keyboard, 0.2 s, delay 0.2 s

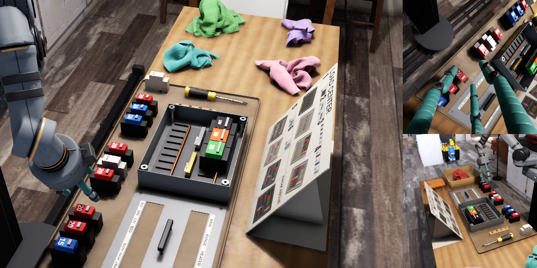R -245 864 822, 10 88 46, 20 -47 86, 65. Base. Camera 1837, 2 65 76, 100 -3 0

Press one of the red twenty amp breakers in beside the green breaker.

> a1 f4 s1
